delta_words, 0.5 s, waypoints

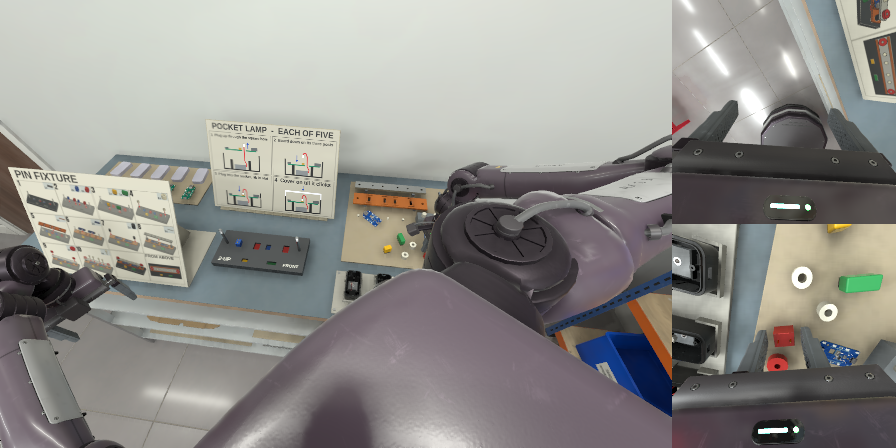R 274 650 392, 0 100 0, -24 0 97, 40. L -516 572 193, 0 100 0, 65 0 76, 110. Base. Head -49 52. Camera 679, 0 79 62, 100 0 0

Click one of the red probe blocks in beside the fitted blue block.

R right 0 tipaway 0 close 40 L right 0 tipaway 0 B500500500
